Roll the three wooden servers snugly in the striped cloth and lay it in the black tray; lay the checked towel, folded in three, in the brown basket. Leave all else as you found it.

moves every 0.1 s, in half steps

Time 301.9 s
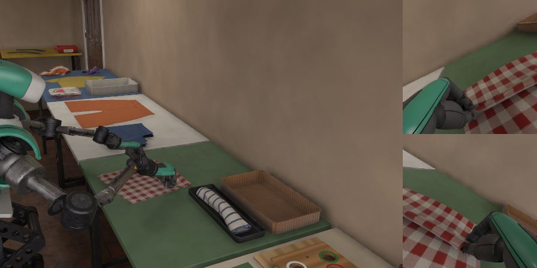C519 R473679620511593535577470556000t514543626i520554626m504550626r488547622l472549609e417649510 L439679669536593500423530444000t513458625i517445626m503448626r487453622l473451609e329651699

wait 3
Rt503518493i501489496m500498498r499506500l499506501 Lt503482493i503510496m501502497r500494501l498494501
Rt501496498i502507500m500511500r499515501l497515501 Lt502504498i503493500m501491499r500487501l498486501
Rt501485499i501517499m500524501r500523500l500525500 Lt501520500i503484499m501485500r499478500l499479501
Rt500478499i499518499m500521500r500518500l501519499 Lt501522500i501484499m500481500r500484500l501483500
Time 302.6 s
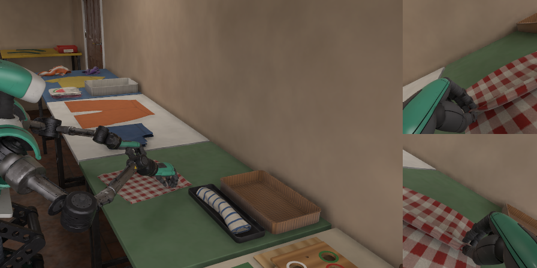C519 R473679620511593535577470556005t515540624i522559626m504561626r487561623l470563611e417649510 L439678669536593500423530444007t515462624i520439626m504441625r487440622l471438610e329650699

Rt500480500i499515499r501508499 Lm500487500r501492499
Rt500490500i500506500m500503499r501505499l501504499 Lr501494499l501493499
Rt500497500i500501500 Lt500502500i500499500
Rm500499500r500503500 Lr500496500
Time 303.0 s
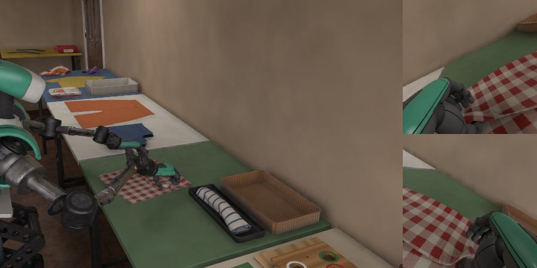C519 R473679620511593535577470556037t515521624i521573626m504573625r488572621l472575609e417649510 L439678669536593500423530444036t516479625i521427625m504428625r488429621l472426610e329650699

hold
hold
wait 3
R499496498 L499496498
R494482492 L491480495
